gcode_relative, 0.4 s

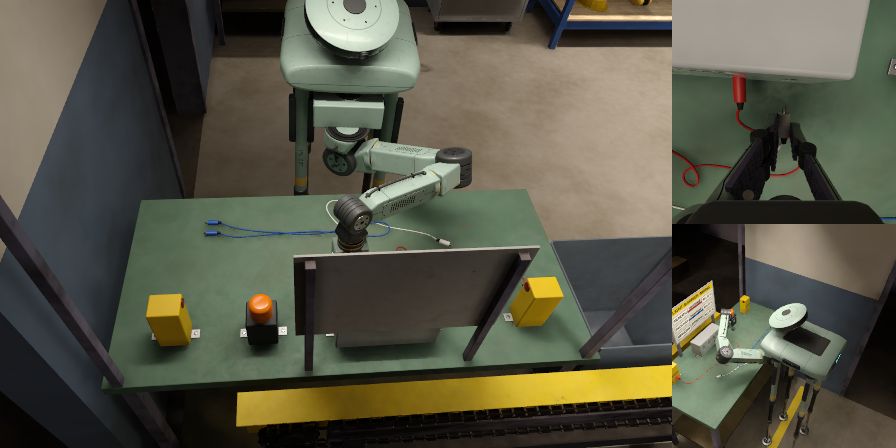R 661 -2 72, 10 1 -100, 14 -99 0, 14. Base. Camera 1387 -95 1187, -64 5 -77, 1 100 5

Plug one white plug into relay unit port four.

G91 G1 X15.4 Y-0.3 Z-7.8 A0.4 B0.0 C-2.7 S0.0
